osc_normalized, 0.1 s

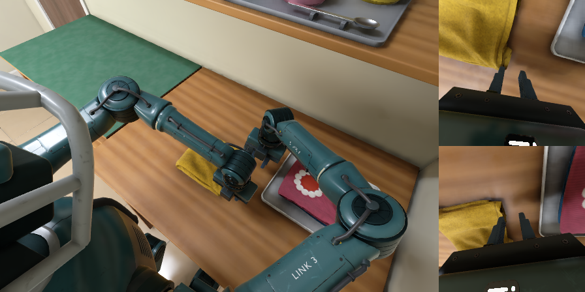R 521 -149 857, -2 12 -99, -5 -99 -12, 30. L 381 -125 856, 12 11 -99, -12 -98 -12, 30. Base. Camera 111 -240 1492, 51 30 -81, 49 -87 -1

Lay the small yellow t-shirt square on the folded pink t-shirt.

[0.005, 0.010, 0.027, -0.017, 0.004, 0.077, 0.45, -0.005, 0.006, 0.018, -0.016, -0.007, -0.004, 0.42, 0.000, 0.000, 0.000]
